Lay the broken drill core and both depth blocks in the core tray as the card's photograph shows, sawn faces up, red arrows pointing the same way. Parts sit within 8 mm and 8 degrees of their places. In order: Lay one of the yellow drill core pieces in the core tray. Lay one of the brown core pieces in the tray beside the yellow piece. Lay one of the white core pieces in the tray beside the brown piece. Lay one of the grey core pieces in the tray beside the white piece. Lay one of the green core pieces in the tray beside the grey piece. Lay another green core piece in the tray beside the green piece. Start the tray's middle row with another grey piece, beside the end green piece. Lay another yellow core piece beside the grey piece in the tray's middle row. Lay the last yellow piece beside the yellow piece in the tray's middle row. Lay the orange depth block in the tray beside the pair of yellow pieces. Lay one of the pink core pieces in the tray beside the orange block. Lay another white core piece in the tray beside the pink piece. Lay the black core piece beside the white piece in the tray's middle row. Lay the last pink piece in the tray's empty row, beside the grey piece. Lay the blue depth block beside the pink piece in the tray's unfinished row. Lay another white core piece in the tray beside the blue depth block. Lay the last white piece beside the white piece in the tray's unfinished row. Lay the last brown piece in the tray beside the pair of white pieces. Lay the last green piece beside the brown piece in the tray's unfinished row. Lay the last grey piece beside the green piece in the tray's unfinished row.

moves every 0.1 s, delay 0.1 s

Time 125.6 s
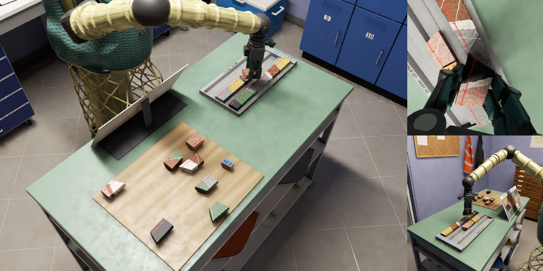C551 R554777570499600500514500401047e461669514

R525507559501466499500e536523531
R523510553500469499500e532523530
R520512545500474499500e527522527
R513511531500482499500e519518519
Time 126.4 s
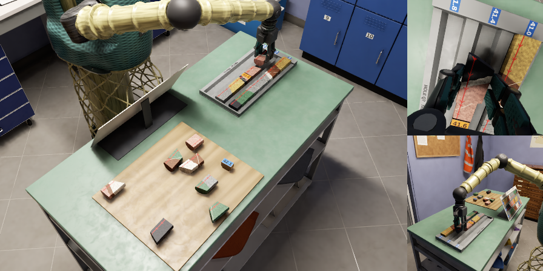C551 R569788605499600500575501434047e484687534

R499512499
R499505500
hold
R500499500
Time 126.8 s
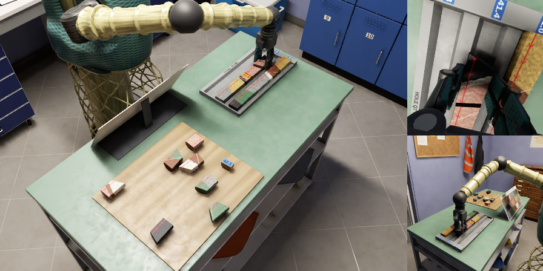C551 R569793605500600500575500434047e485689534

hold
hold
hold
R499499500
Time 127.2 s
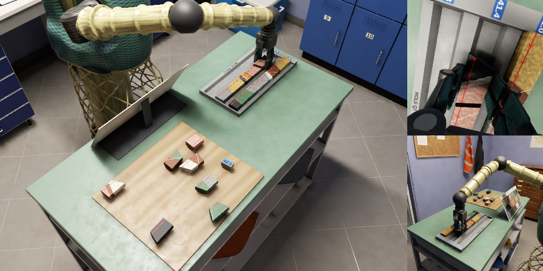C551 R569793605499600500575500434047e485689534

hold
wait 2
R497500496
R495500493500500499500
R495501494
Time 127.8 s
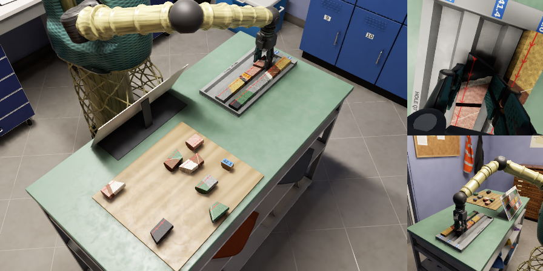C551 R569793604500600500575500434047e484688533

R496504496500500500512
hold
hold
hold
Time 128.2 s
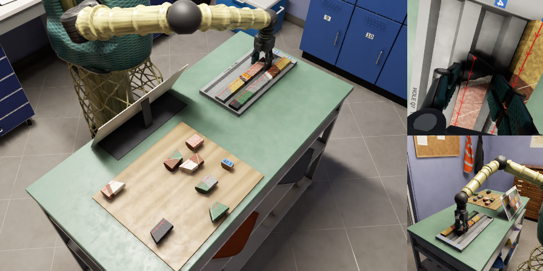C551 R567794602500600500575500434059e483688532

R500498500
R500488500
R499478499
R495472492e489486491
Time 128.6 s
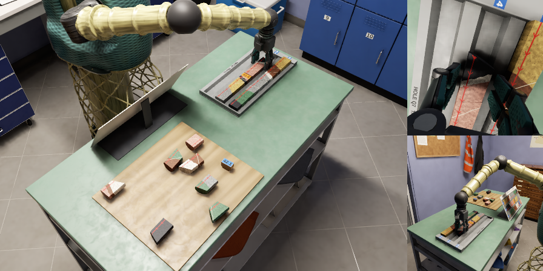C551 R567791602500600500575500434059e482685532

R491471482e484485483
R484477466e476485472
R477484454e470487464
R473492447e467492460
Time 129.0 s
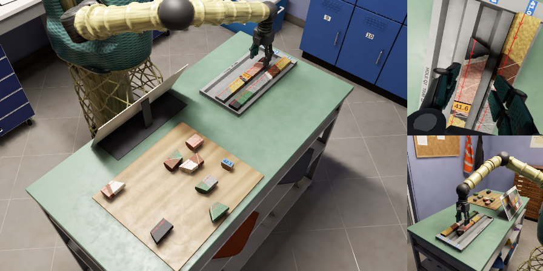C551 R562780591501600500575500434059e472678520

R472498444500499501500e464495459
R472500443e463498460
R472500442e461498461
R471500442499500500500e460499463
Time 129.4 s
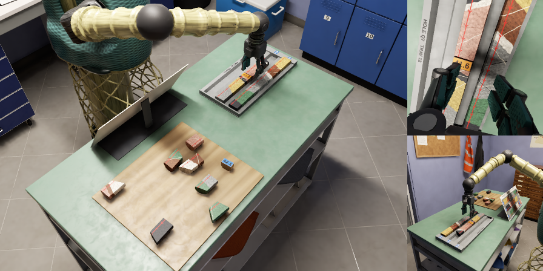C551 R550778567500600501576500434059e455677502

R471500443e459501465
R472500444e459503468
R472500443500499501500e458504470
R472500443e457505472
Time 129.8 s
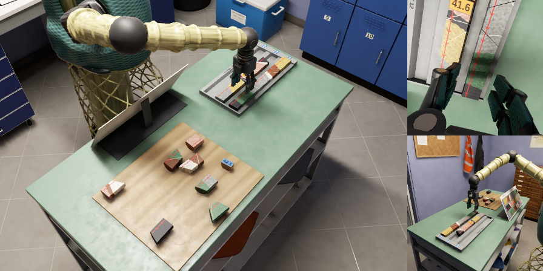C551 R537778541501600500576499435059e436678487

R472500443e457506474
R472500443e457507476
R472500444e457507478
R472499443e457508481
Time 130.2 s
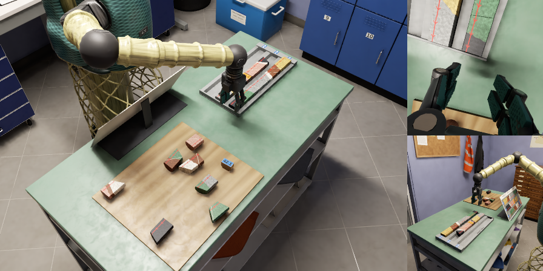C551 R525779516501600501576500435059e416681475

R472500443e458509483
R472500443e459510485
R472499443499499500500e460510487
R472499444e463511489
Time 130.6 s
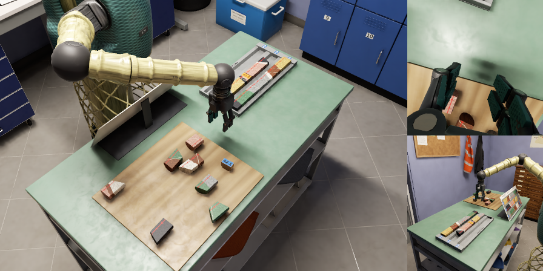C551 R512779490501600501576500435059e397686468

R473499444e465512490
R472500443499500501500e467512492
R472500443e469511494
R473499444e471511495
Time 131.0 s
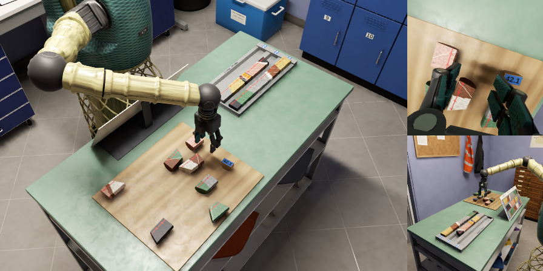C551 R499779465501600501577500436059e382691464

R473499444e474513495
R472499443
R472500443499499500500
R473499444e483509498
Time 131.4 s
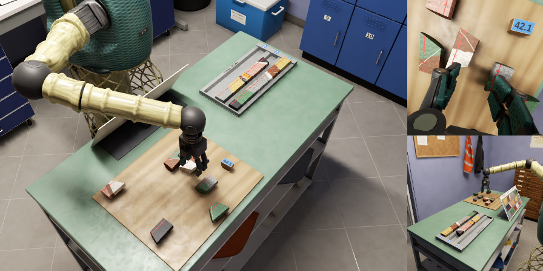C551 R487779440500600501577500436059e371696463

R473499444e486510498
R473500444e490510498
R473500445e494508498
R476502450e497508498
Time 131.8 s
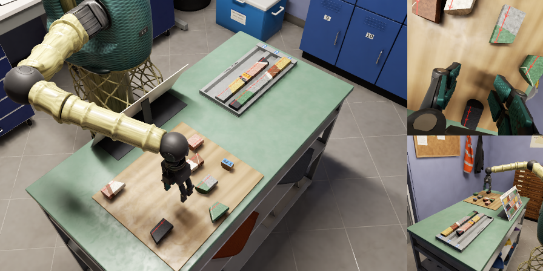C551 R474779415501600501578500437059e366701462

R479505455e501508498
R483508464e503507498
R487509473e504506498
R492508483e503504499
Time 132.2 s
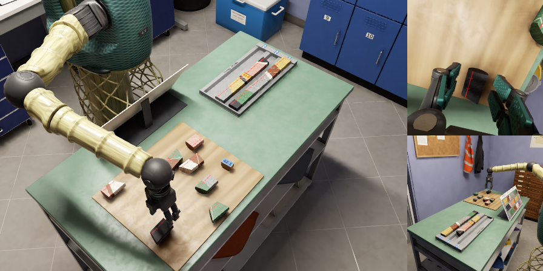C551 R466781397501600501577500437059e366703461

R497506492e502504499
R499502497
hold
hold
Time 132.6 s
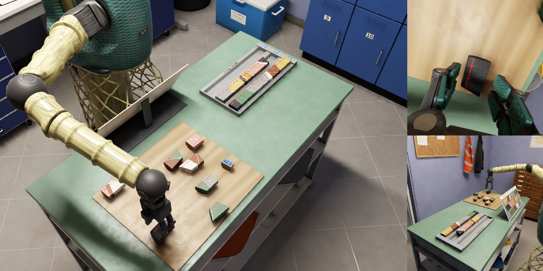C551 R463785392501600500577500437059e367705460

R501499502
hold
hold
R501499501500499500500
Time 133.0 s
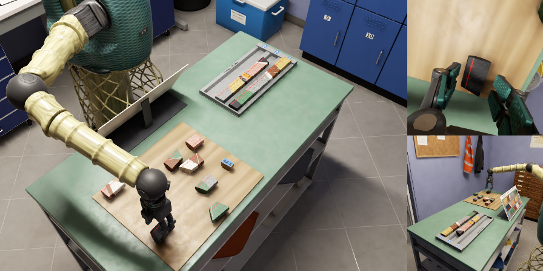C551 R463784392501600500577500437059e367705460

hold
hold
hold
R500510502
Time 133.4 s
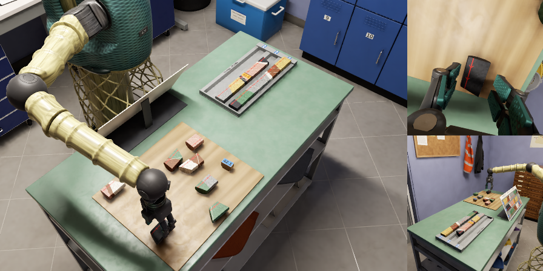C551 R463784392501600500578500437059e367705460

R500519502500501501500
R500521501
R500517501
R500512502
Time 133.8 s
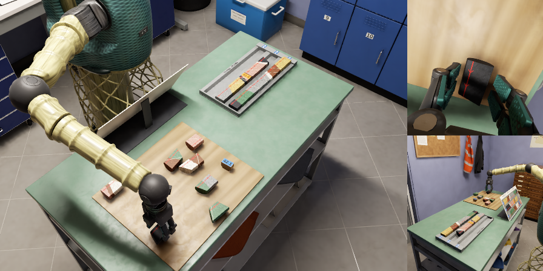C551 R463793392499600500577501437059e369707460

R500507501499500500480
hold
hold
R500499501
